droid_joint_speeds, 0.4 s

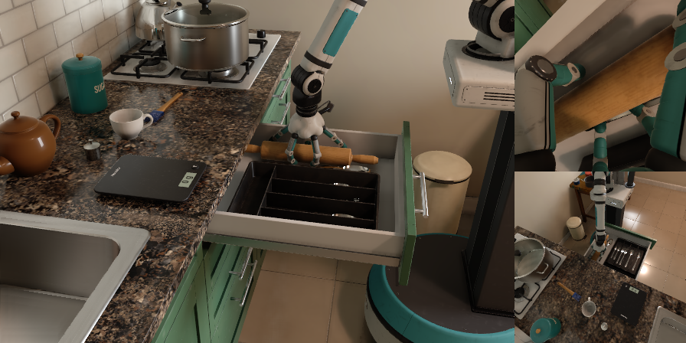R joints -23 49 103 -17 32 -53, 538 158 29, 1 -17 -99, 0 99 -17, 72, tips 0 -42 146, 108 -36 133, 27 36 146, -27 37 146, -108 -36 134. Torso joints 720. Camera 377 1493 788, 19 -83 -52, -98 -22 -1

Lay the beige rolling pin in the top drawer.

[-0.02, -0.12, 0.04, 0.03, 0.08, -0.02, 0.51, 0.000, -0.006, 0.002, 0.004, -0.001, -0.004, -0.004, -0.002, 0.002, 0.004, -0.004, 0.001, -0.007, -0.004, -0.008, 0.000]
